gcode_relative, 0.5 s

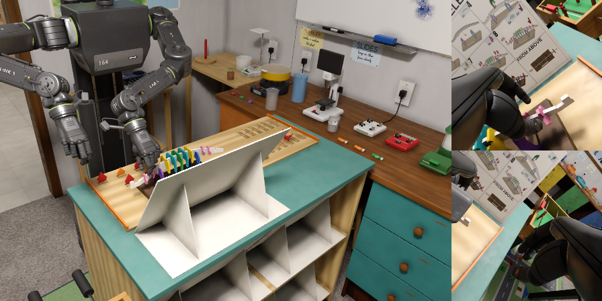R 519 -313 177, 0 0 -100, 100 1 0, 19, tips 13 24 105, 20 55 105, 5 55 105, -9 34 55, -19 34 49. L 573 -158 106, 4 0 -100, -100 -4 -4, 16, tips 12 -19 104, 12 -59 105, 6 -36 59, -8 -34 51, -18 -33 47. Base. Camera 1406 -574 721, -65 57 -51, 64 77 4

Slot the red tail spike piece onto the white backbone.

T1 G91 G1 X0.0 Y0.0 Z0.0 A0.0 B0.0 C0.0 S19.2
T2 G91 G1 X-0.2 Y102.9 Z31.3 A-1.5 B-0.8 C14.4 S19.4
T2 M100 (thumb) 0.0 -1.1 0.3
T2 M100 (middle) -0.7 0.1 2.2
T2 M100 (ring) -0.9 0.2 3.2
T2 M100 (little) 0.1 0.3 1.0
